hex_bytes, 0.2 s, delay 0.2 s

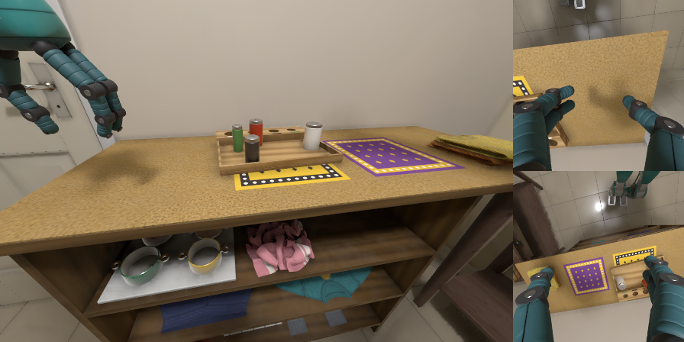R 284 -183 213, 0 100 0, -100 0 0, 126, tips 0 -75 146, 12 74 147, -12 74 147. L -256 57 247, 0 99 14, -100 0 -1, 70, tips 0 44 145, 12 -43 147, -12 -43 147. Base. Head 0 29. Camera 1043, 0 48 88, 100 0 0

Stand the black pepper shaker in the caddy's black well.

80080080080080080000080080080080080080080080080080080080080080080072C8008008008008008008008008008CE659832800800
